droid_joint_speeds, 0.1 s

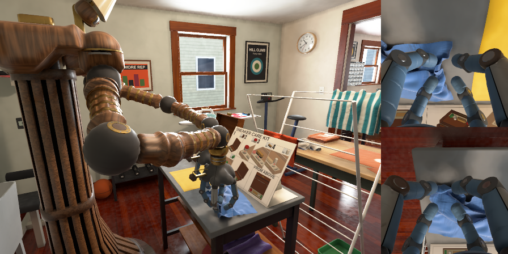R joints 101 74 -110 124 65 -83 -13, 419 -521 60, 0 0 -100, 76 64 0, 40, tips 0 -30 179, 29 0 179, 0 30 179, -29 0 179. L joints -21 71 -91 70 72 -83 42, 491 -362 62, 0 0 -100, -64 77 0, 40, tips 0 30 179, 30 0 179, 0 -30 179, -30 0 178. Torso joints 416. Base. Camera -6 -1088 539, 47 86 -22, 87 -49 -3

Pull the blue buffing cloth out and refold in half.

[0.03, 0.14, 0.21, -0.12, 0.25, -0.03, -0.22, 0.79, 0.000, 0.000, 0.000, 0.000, 0.000, 0.000, 0.000, 0.000, 0.000, 0.000, 0.000, 0.000, 0.26, 0.11, -0.12, 0.64, 0.08, -0.10, 0.37, 0.79, 0.000, 0.000, 0.000, 0.000, 0.000, 0.000, 0.000, 0.000, 0.000, 0.000, 0.000, 0.000, 0.003, 0.000, 0.000, 0.00]
